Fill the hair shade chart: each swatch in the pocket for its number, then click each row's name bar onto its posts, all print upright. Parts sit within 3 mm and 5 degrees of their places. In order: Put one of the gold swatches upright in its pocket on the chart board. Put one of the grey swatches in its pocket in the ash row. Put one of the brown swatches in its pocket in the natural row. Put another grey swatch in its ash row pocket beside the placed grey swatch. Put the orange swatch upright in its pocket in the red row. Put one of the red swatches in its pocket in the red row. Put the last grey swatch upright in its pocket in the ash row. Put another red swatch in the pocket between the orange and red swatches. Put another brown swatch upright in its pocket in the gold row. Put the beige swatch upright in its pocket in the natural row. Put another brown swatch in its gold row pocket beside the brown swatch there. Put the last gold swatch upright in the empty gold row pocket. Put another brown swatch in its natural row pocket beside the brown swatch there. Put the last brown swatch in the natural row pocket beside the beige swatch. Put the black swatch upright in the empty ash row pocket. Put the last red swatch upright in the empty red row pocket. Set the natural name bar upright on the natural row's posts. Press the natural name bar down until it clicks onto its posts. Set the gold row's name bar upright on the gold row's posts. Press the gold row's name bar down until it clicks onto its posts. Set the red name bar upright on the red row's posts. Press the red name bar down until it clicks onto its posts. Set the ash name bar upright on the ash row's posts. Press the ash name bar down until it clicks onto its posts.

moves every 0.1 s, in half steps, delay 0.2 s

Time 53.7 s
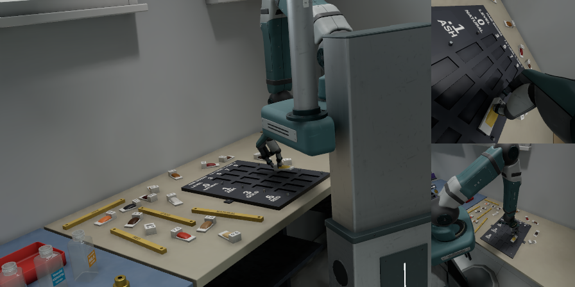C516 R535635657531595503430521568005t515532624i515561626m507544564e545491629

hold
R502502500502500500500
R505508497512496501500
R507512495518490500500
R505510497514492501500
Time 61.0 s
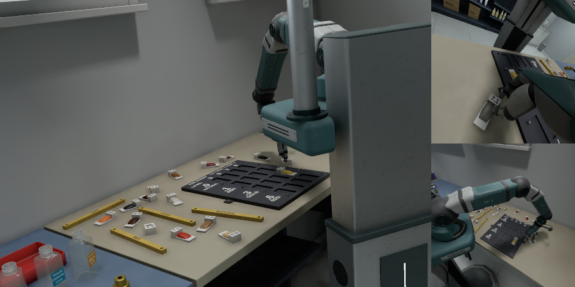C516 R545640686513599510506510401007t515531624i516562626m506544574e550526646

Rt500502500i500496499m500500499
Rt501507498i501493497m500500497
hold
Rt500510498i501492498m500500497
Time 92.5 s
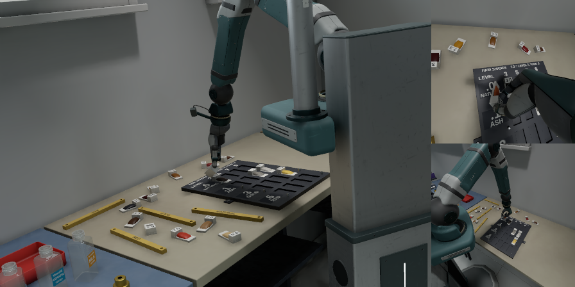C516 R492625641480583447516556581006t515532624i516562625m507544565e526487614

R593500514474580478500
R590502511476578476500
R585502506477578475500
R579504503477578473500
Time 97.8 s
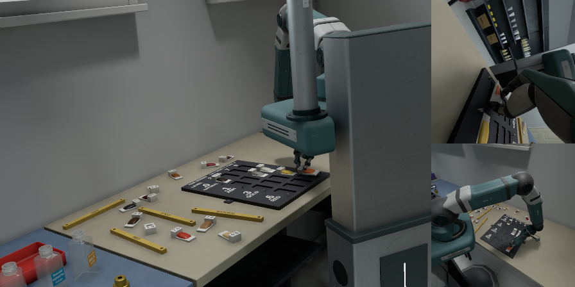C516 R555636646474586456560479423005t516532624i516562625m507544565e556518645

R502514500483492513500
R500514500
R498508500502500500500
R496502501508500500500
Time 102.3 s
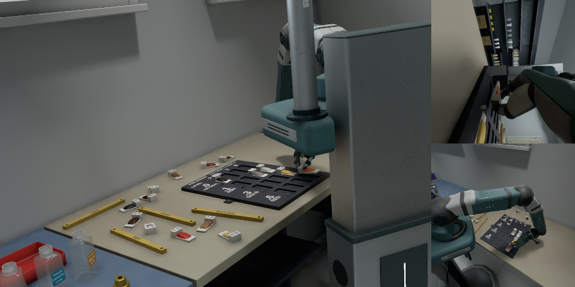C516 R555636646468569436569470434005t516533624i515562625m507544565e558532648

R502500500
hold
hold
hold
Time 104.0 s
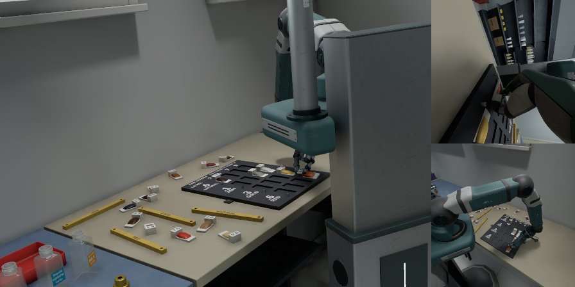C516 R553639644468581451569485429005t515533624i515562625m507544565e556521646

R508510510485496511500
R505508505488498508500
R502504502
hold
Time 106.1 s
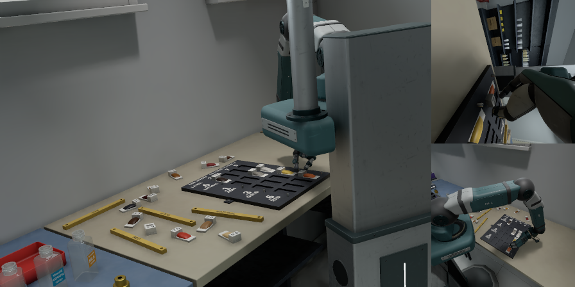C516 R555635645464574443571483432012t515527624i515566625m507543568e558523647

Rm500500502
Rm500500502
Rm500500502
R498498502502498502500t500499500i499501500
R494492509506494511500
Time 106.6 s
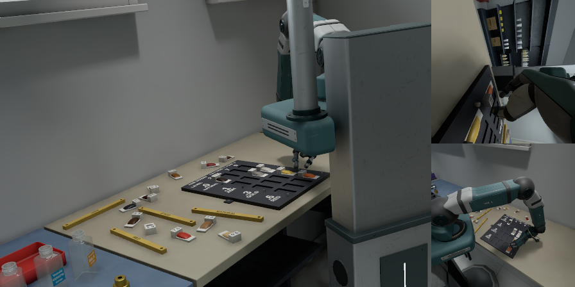C516 R555635645464574443571483432012t515527624i516566625m506543574e558523647

R488488518509486523500i500501500
R480488528516476538500
R471490539522466548500
R463492547525456555500
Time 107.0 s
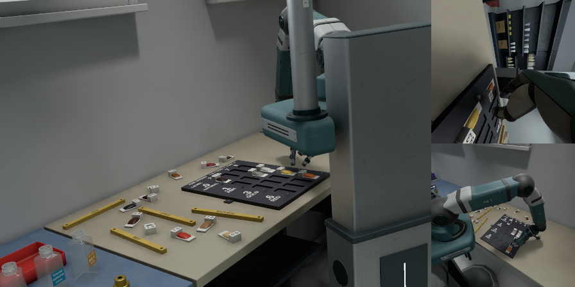C516 R551633649458571444580501440014t515526624i515568625m507543574e557518646

R458494550527448557500
R454496551529442555500
R452496551530438551500
R448496550529434547500
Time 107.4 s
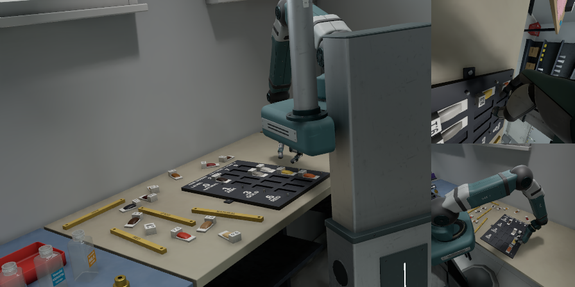C516 R542631660452563440587545478014t515526624i515568625m507543574e554511643

R447498548530432543500
R445498547530430539500
R445498545530430533500
R441498545530426531500
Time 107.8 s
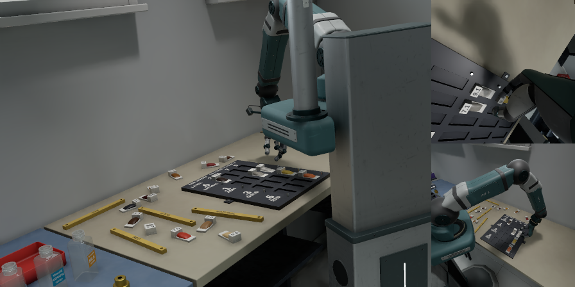C516 R529630672468564431559571538014t515526624i515568625m507543574e549508640

R437498544531424527500
R436498541532424523500
R433498537533424519500
R431498534533424515500
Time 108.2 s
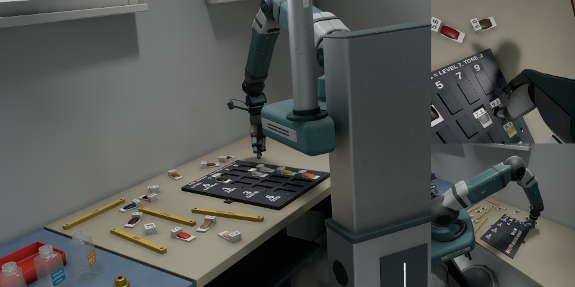C516 R516630681495576436511564576014t515526624i515568625m506543574e543506637

R430500532534424512500
R428500529537424510500
R427502527540426506500
R426502523540426505500
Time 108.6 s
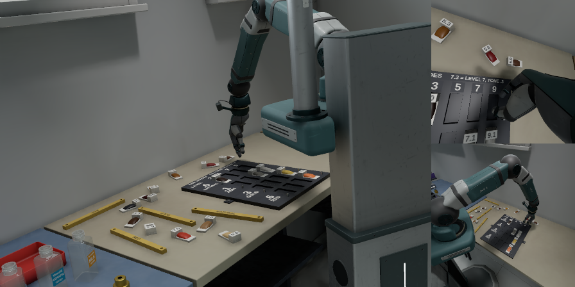C516 R501631689519591463459542581014t515526624i515568625m506543574e536506634

R424506520543426501500
R422508520546428498500
R422512518546430496500
R429514515544438495500
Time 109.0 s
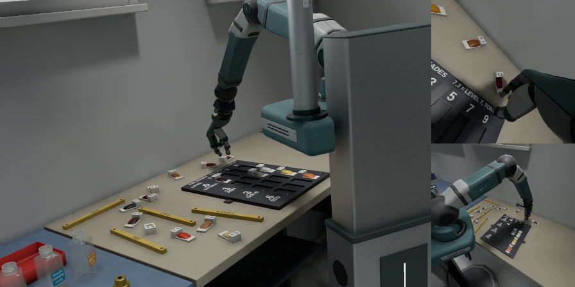C516 R485632696528596508419519556014t515526624i515568625m506543574e529508631

R438516511540448494500
R454516506532462495500
R469516503523476497500
R483512502513488499500
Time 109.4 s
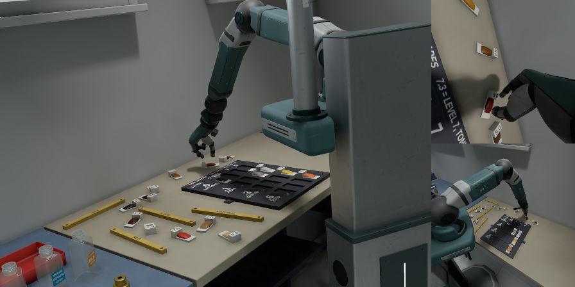C516 R473635700524589540405512530014t515526624i515568625m506543574e523514629

R492508498504496499500
hold
R500500498500500500500
R500500500
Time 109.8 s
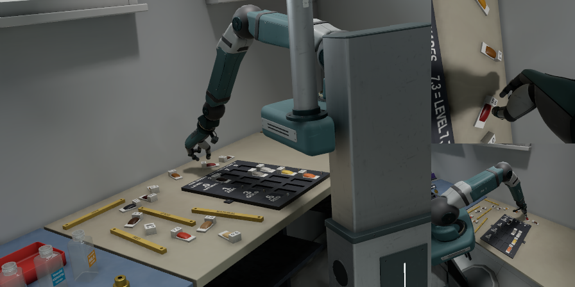C516 R471636700522586546404511525014t515526624i515568625m506543574e521517629

hold
R500502500
R502512500502500500500
R503522503t501505500i500495500
R503524503502500500500
R500518502i500495500
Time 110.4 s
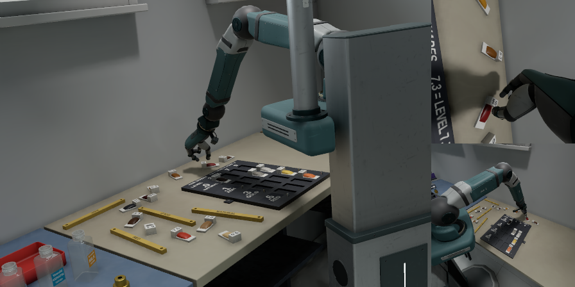C516 R471639701522586547404511525013t515527624i515567625m506543574e521519630

R500508500t500504500i500495500
R500504498t500499500i500499500
Rt500503499i500496499m500500499
Rt501506498i501494498m500500497
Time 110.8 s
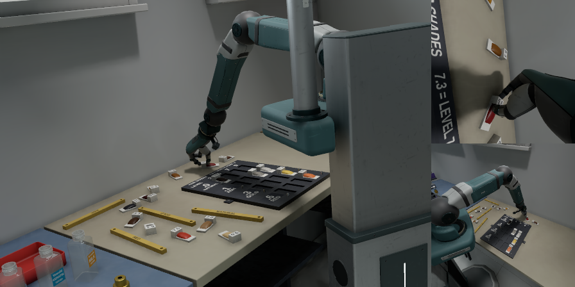C516 R471641701521585547404510525007t515530624i515563626m506543574e521521630

hold
Rt501507498i501494498m500500497
Rm500500497
Rt501506499m500500497
Rm500500497
hold
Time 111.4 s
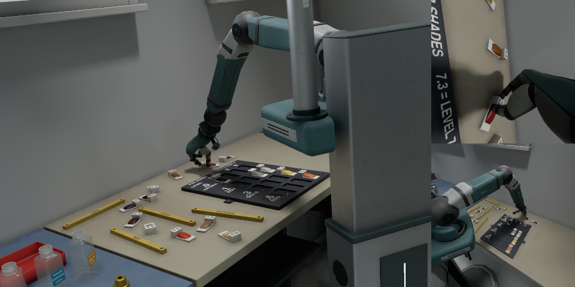C516 R471641701522585547404511525006t515531624i516561625m507543568e521521630

R498502500m500500497
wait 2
R500502502491508502500m500501498
R499502504485516503500
R499502506478524506500
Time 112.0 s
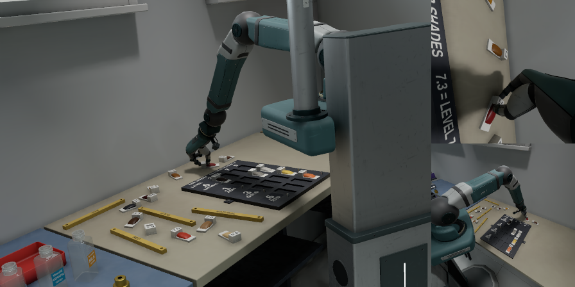C516 R471641701523588543405511528007t514531624i516561625m507544565e521521630

R501502506476530509500
R501500506475534511500
R501500506477536511500
R503502507479536514500
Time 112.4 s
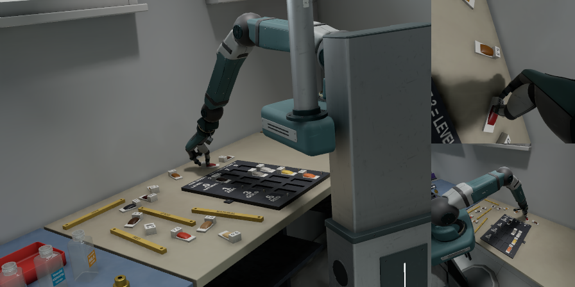C516 R471641701524595521412511547007t514531624i516561625m507545564e522523631

R503502505481536512500
R503502505483532513500
R501500504488526510500t503507498
R502492502492516507500
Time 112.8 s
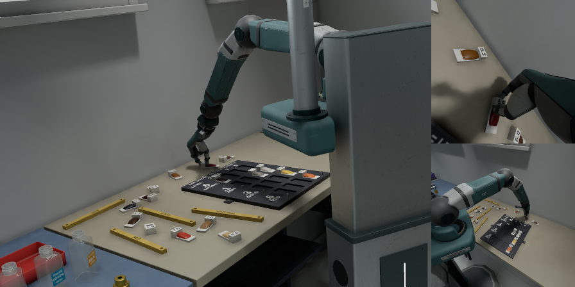C516 R471641701518598503426511566007t514531624i516561625m507545564e523524632

R500480500
R500468500
R500462500
R500460500
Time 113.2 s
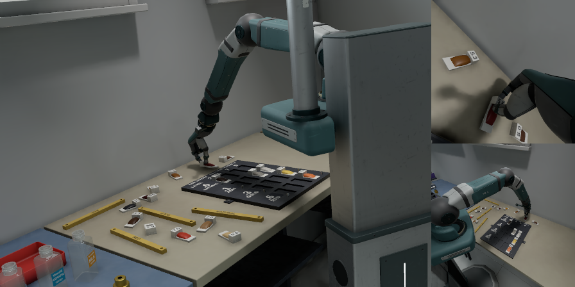C516 R471636701516599500429511569006t516531624i516561625m507545564e523521632

R500464500
R500478500
R500492500
hold
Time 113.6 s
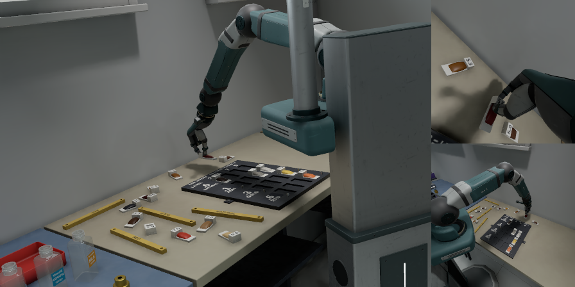C516 R471630701516599500429511569006t516531624i516561625m507545564e524515631

hold
B497500500
B489500500
B477500500
B465500500
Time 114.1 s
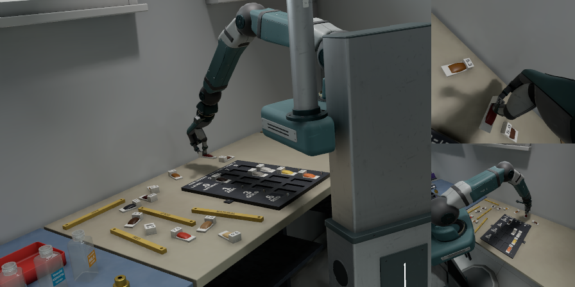C516 R472631700516599500429512569006t516531624i516561625m507545564e525515629

B454500500
B446500500
Rt499506499 B441500500
B438500500
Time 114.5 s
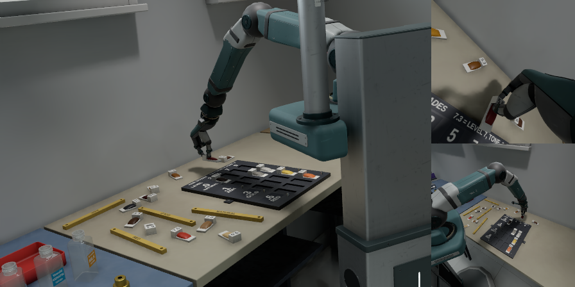C516 R477630685516599500429512569006t516531624i516561625m507545564e531515611

B437500500
B438500500
B442500500
B448500500
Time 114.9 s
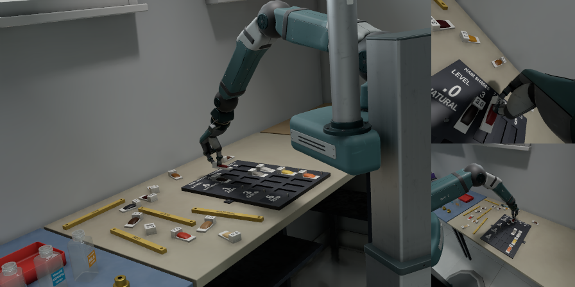C516 R487630659516599500429511569006t516531624i516561625m507545564e541515585

B458500500
B468500500
B479500500
hold
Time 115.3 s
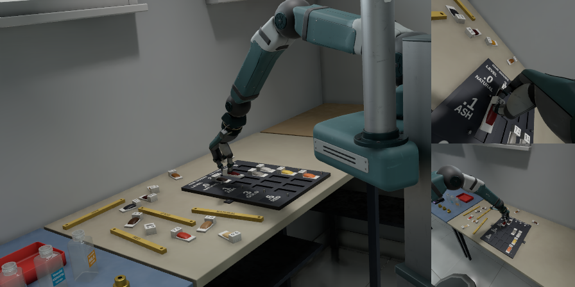C516 R495630637516599501429511569006t516531624i516561625m507545564e547515567

hold
hold
hold
hold
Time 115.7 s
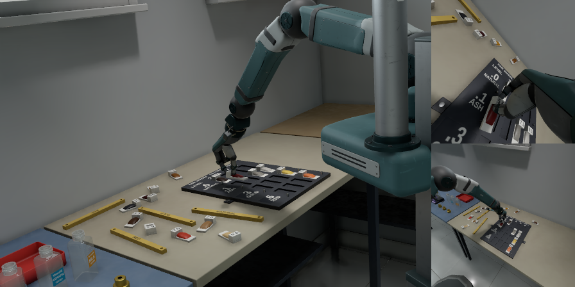C516 R495630636516599500429511569006t516531624i516561625m507545564e548515565

hold
hold
hold
hold
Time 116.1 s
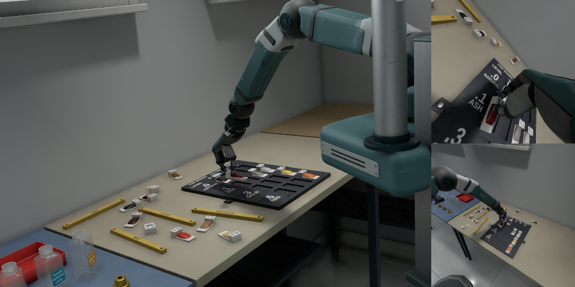C516 R495630636516599500429511569006t516531624i516561625m507545564e548515565

R515492497500502500500
R531488497498502498500
R553488493497504497500
R572490491497506495500
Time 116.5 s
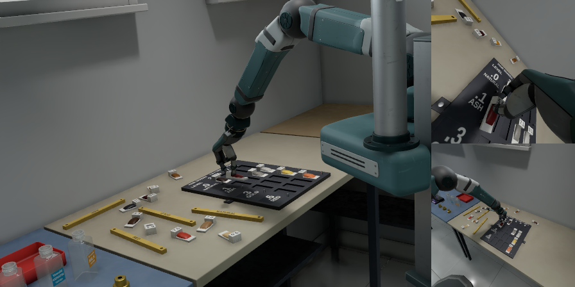C516 R497629635516599500429512570006t516531624i516561625m507545564e550513565

R585494488495508495500
R594500483495510495500
R596504480495510495500
R594510479493508492500
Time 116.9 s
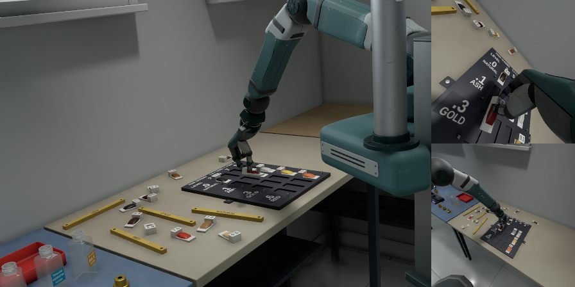C516 R514628633519598496434516573006t516531624i516561625m507545564e557504566

R584516481493508494500
R571520483495508495500
R550522488
R528522494497502497500
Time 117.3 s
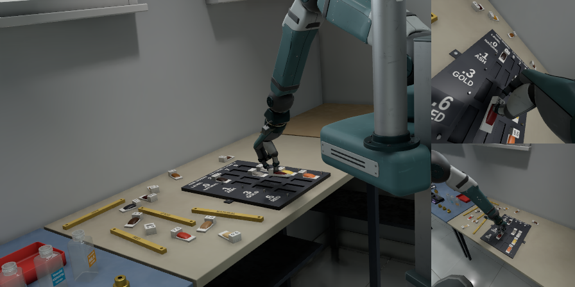C516 R533630628522597491439521577006t516531624i516561625m507545564e564501568

R515516497
R506508499
hold
hold
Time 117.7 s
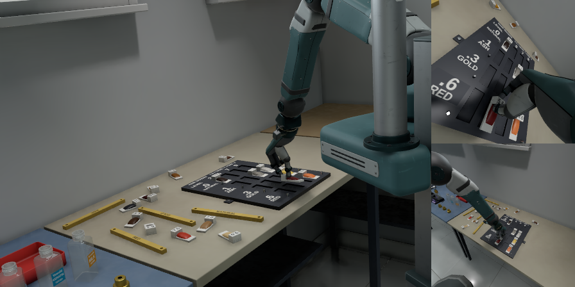C516 R538635626524596489441524577006t516531624i516561625m507545564e565502569

R500500502
hold
R500502500
R500508502498498498500
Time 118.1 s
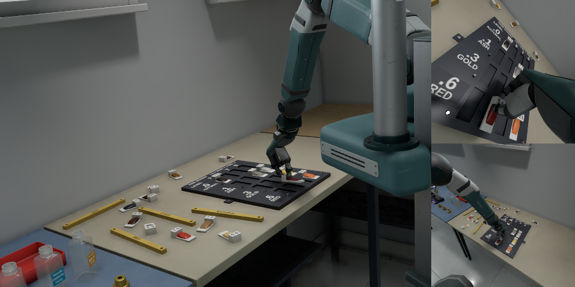C516 R538635626524596489441524577006t516531624i516561625m507545564e565502569

R499514504497498497500
R499516504
R500514502
R498508502502500500500
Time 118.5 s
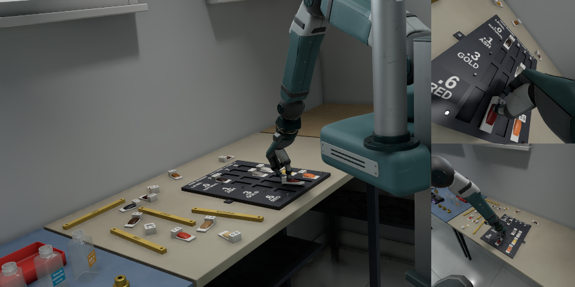C516 R538637627525596487440526576006t516531624i516561625m507545564e564505570

R498502502506500501500
R498502498513498505500
R503502497519498508500
R506500499516494503500
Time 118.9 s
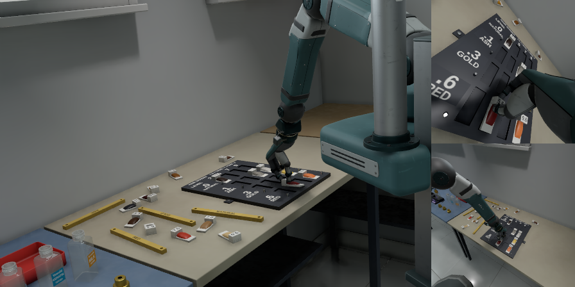C516 R538639627523597492439521577007t515531624i516561625m507545564e564505570

R507500504509490496500
R507502504
R504506501502500500500
R500508498501506504500
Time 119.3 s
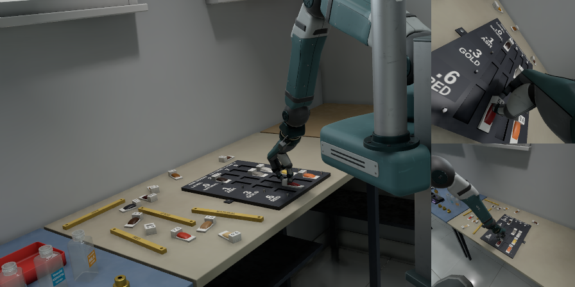C516 R539639627523597501436515575006t517531625i516561625m507545564e565505570

R499508496501508506500
R499506496499506504500
hold
hold
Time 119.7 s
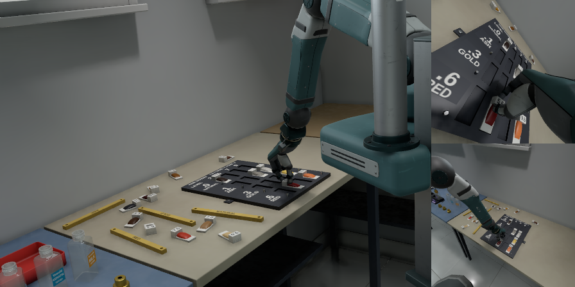C516 R539639627520598501438512578006t515531624i516561625m507545564e564505570

R500500500
hold
hold
hold
